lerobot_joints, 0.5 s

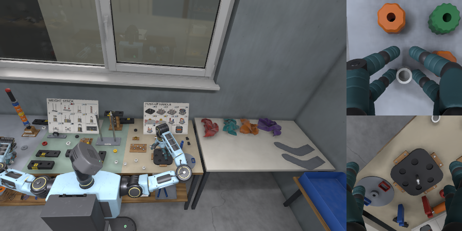R joints -23 99 45 113 -73 106 161, 378 -381 207, -1 0 -100, 65 76 -1, 112, tips 19 -66 131, 19 66 131, -19 66 131, -19 -66 131. L joints 99 80 -113 60 -103 72 -15, 414 718 26, 0 38 -93, 100 1 0, 10, tips 19 13 131, 19 -13 131, -19 -18 132, -19 18 132. Torso joints 538. Base. Camera -449 -315 1236, 76 -11 -64, -6 -99 10
{"right_j1.pos": -22.9, "right_j2.pos": 99.3, "right_j3.pos": 44.6, "right_j4.pos": 112.7, "right_j5.pos": -73.3, "right_j6.pos": 106.3, "right_j7.pos": 160.5, "right_grip.pos": 100, "right_thumb_x.pos": 18.6, "right_thumb_y.pos": -65.9, "right_thumb_z.pos": 131.1, "right_index_x.pos": 18.6, "right_index_y.pos": 65.8, "right_index_z.pos": 131.2, "right_middle_x.pos": -18.6, "right_middle_y.pos": 65.8, "right_middle_z.pos": 131.2, "right_ring_x.pos": -18.6, "right_ring_y.pos": -65.8, "right_ring_z.pos": 131.2, "left_j1.pos": 99.1, "left_j2.pos": 79.8, "left_j3.pos": -113.1, "left_j4.pos": 59.9, "left_j5.pos": -103.1, "left_j6.pos": 71.6, "left_j7.pos": -15.1, "left_grip.pos": 9, "left_thumb_x.pos": 18.6, "left_thumb_y.pos": 13.4, "left_thumb_z.pos": 130.8, "left_index_x.pos": 18.6, "left_index_y.pos": -13.1, "left_index_z.pos": 130.8, "left_middle_x.pos": -18.6, "left_middle_y.pos": -18.0, "left_middle_z.pos": 132.1, "left_ring_x.pos": -18.6, "left_ring_y.pos": 18.1, "left_ring_z.pos": 132.1, "t1.pos": 537.7, "forward.pos": 0.0, "left.pos": 0.0, "turn_left.pos": 0.0}

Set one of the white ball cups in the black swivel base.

{"right_j1.pos": -22.9, "right_j2.pos": 99.3, "right_j3.pos": 44.6, "right_j4.pos": 112.7, "right_j5.pos": -73.3, "right_j6.pos": 106.3, "right_j7.pos": 160.5, "right_grip.pos": 100, "right_thumb_x.pos": 18.6, "right_thumb_y.pos": -65.8, "right_thumb_z.pos": 131.2, "right_index_x.pos": 18.6, "right_index_y.pos": 65.7, "right_index_z.pos": 131.2, "right_middle_x.pos": -18.6, "right_middle_y.pos": 65.7, "right_middle_z.pos": 131.2, "right_ring_x.pos": -18.6, "right_ring_y.pos": -65.7, "right_ring_z.pos": 131.2, "left_j1.pos": 100.9, "left_j2.pos": 80.5, "left_j3.pos": -111.8, "left_j4.pos": 60.6, "left_j5.pos": -104.5, "left_j6.pos": 74.3, "left_j7.pos": -15.8, "left_grip.pos": 0, "left_thumb_x.pos": 18.6, "left_thumb_y.pos": 10.4, "left_thumb_z.pos": 128.1, "left_index_x.pos": 18.6, "left_index_y.pos": -5.9, "left_index_z.pos": 126.2, "left_middle_x.pos": -18.6, "left_middle_y.pos": -4.9, "left_middle_z.pos": 126.5, "left_ring_x.pos": -18.6, "left_ring_y.pos": 4.9, "left_ring_z.pos": 126.4, "t1.pos": 537.6, "forward.pos": 0.0, "left.pos": 0.3, "turn_left.pos": 0.0}
